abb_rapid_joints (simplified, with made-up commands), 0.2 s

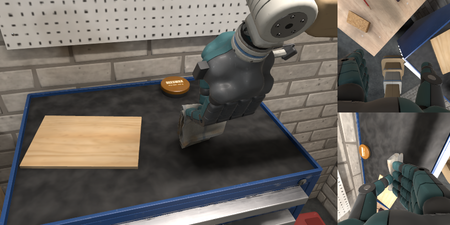R joints -7 78 137 49 -90 -100, 385 -464 1114, 36 -28 -89, -71 54 -45, 0, tips 0 -14 181, 43 7 184, 14 7 184, -14 7 184, -43 7 184. L joints 74 -7 40 10 -108 117, 654 -25 1133, 0 0 -100, 0 -100 0, 156, tips 0 97 180, 43 -93 183, 14 -93 183, -14 -93 183, -43 -93 183. Torso joints 674. Camera 230 3 1456, 38 -70 -61, -87 -50 4
T_ROB_R: MoveAbsJ [-7.4,77.6,137.0,49.5,-89.5,-100.0], v10, fine, tool0;
T_ROB_R: g_MoveTo 0.0;
T_ROB_R: Set_thumb [0.0,-14.3,181.1];
T_ROB_R: Set_index [42.7,6.7,184.0];
T_ROB_R: Set_middle [14.2,6.7,184.0];
T_ROB_R: Set_ring [-14.2,6.7,184.0];
T_ROB_R: Set_little [-42.7,6.7,184.0];
T_ROB_L: MoveAbsJ [73.5,-7.0,40.5,9.6,-108.1,116.7], v10, fine, tool0;
T_ROB_L: g_MoveTo 156.4;
T_ROB_L: Set_thumb [0.0,96.6,180.2];
T_ROB_L: Set_index [42.7,-93.4,183.4];
T_ROB_L: Set_middle [14.2,-93.4,183.4];
T_ROB_L: Set_ring [-14.2,-93.4,183.4];
T_ROB_L: Set_little [-42.7,-93.4,183.4];
Set_torso [674.4];

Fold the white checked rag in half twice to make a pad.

T_ROB_R: MoveAbsJ [-6.9,77.2,137.0,49.5,-90.3,-100.4], v10, fine, tool0;
T_ROB_R: Set_thumb [0.0,-2.0,175.6];
T_ROB_R: Set_index [42.7,0.8,181.5];
T_ROB_R: Set_middle [14.2,0.8,181.5];
T_ROB_R: Set_ring [-14.2,0.8,181.5];
T_ROB_R: Set_little [-42.7,0.7,181.5];
